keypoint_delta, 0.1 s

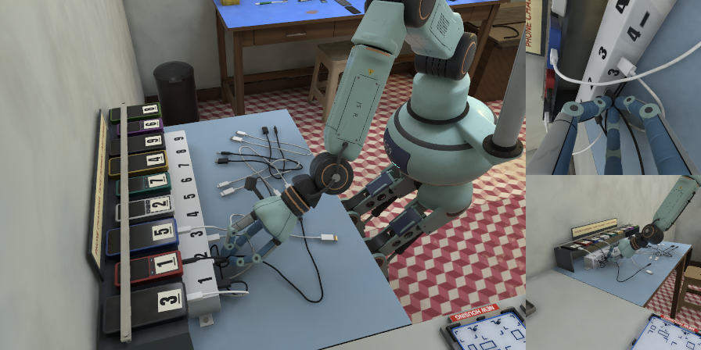R -64 632 481, -77 54 -35, 55 83 8, 6, tips 0 -12 146, 8 6 148, -9 6 148. Base. Camera 672, 0 66 75, 100 0 0

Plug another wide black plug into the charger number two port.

R495499498503505500497495499t500500500i498495499m503497498 B500500500
